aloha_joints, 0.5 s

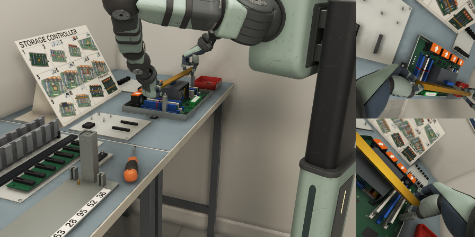R joints 129 4 6 111 -4 18 -17, 533 -146 92, 1 2 -100, 96 27 2, 6, tips 13 29 105, 20 48 105, 5 49 106, -8 34 56. L joints 111 54 35 117 6 -7 57, 452 112 107, 15 -98 -14, -22 -17 96, 0, tips 14 -35 104, 13 -51 105, 6 -38 53, -8 -36 48. Torso joints 794. Base. Camera -434 1052 481, 61 -71 -36, -75 -66 2
[1.944, 0.942, 0.603, 2.047, 0.096, -0.121, 1.002, 0.00, 0.014, -0.035, 0.104, 0.013, -0.051, 0.105, 0.006, -0.038, 0.053, -0.008, -0.036, 0.048, 2.254, 0.066, 0.108, 1.931, -0.072, 0.308, -0.296, 0.08, 0.013, 0.029, 0.105, 0.020, 0.048, 0.105, 0.005, 0.049, 0.106, -0.008, 0.034, 0.056, 0.794, 0.000, 0.000, 0.000]

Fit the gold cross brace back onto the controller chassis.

[1.934, 0.938, 0.602, 2.048, 0.090, -0.114, 0.999, 0.00, 0.014, -0.039, 0.102, 0.014, -0.045, 0.103, 0.005, -0.038, 0.053, -0.008, -0.036, 0.048, 2.251, 0.064, 0.108, 1.937, -0.070, 0.317, -0.292, 0.05, 0.013, 0.031, 0.104, 0.020, 0.047, 0.105, 0.005, 0.049, 0.106, -0.009, 0.034, 0.056, 0.794, 0.000, 0.000, 0.000]
